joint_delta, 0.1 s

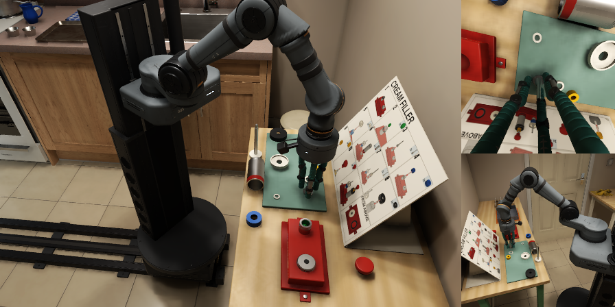R joints 15 -31 42 103 -11 40 -83, 578 66 898, 0 0 -100, -100 1 0, 31. Torso joints 798. Base. Camera 863 -567 1615, -51 55 -66, 75 66 -2

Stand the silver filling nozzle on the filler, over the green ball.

R501499501503502494502500 B500500500
